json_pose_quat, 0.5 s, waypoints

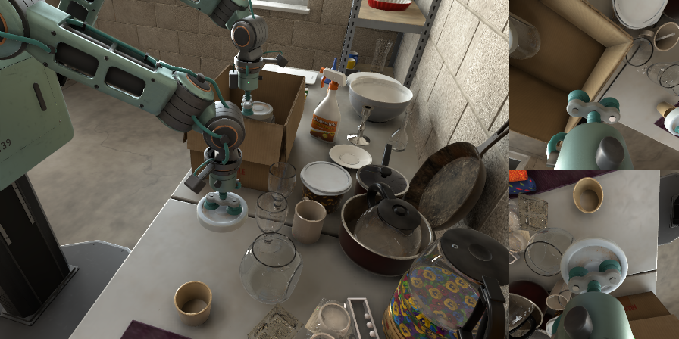R 610 -30 936, -1 -1 -100, -100 -1 1, 0. L 573 270 1010, 2 -1 -100, 29 -96 1, 40. Camera 776 -494 1411, -17 78 -61, 96 26 6
{"right": {"position": [0.610, -0.030, 0.936], "rotation": [0.005, 0.712, -0.702, 0.000], "gripper": 0.000}, "left": {"position": [0.573, 0.270, 1.010], "rotation": [0.006, 0.989, 0.146, 0.008], "gripper": 0.040}}

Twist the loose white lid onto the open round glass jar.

{"right": {"position": [0.717, -0.040, 0.914], "rotation": [0.003, 0.888, -0.461, 0.000]}}
